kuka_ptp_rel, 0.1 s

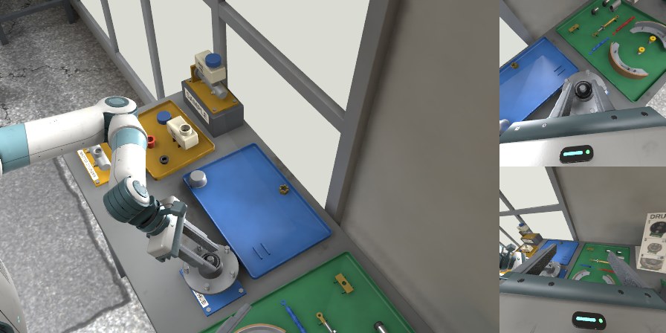R joints 24 52 33 140 -94 94 37, 485 -371 351, 79 44 -43, 30 -89 -35, 128. L joints 71 18 -77 131 -136 95 69, 519 -63 122, 50 -33 -80, -56 -83 0, 43. Torso joints 696. Camera 301 -598 1130, 33 55 -77, 87 -50 1

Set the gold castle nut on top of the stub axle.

L: PTP_REL {A1 0.37, A2 -0.11, A3 0.36, A4 0.06, A5 0.55, A6 0.28, A7 0.07}
